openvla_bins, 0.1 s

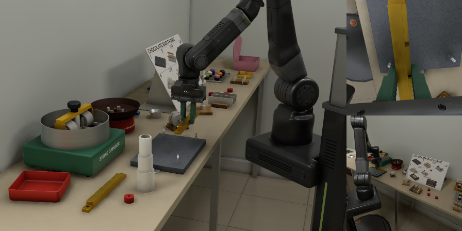R 51 15 1633, -1 95 33, -94 -12 31, 20. Base. Camera 639, 1 -95 -32

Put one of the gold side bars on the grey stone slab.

128 128 128 128 128 128 0 128 128 128
